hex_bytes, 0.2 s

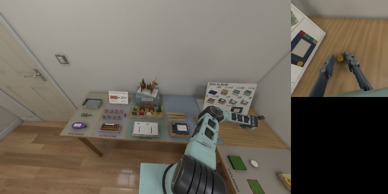R 862 759 429, 63 71 33, 46 1 -89, 36. Base. Camera 786, 0 71 71, 100 0 0

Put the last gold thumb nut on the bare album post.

7FF7FC816800800800BC5800800800
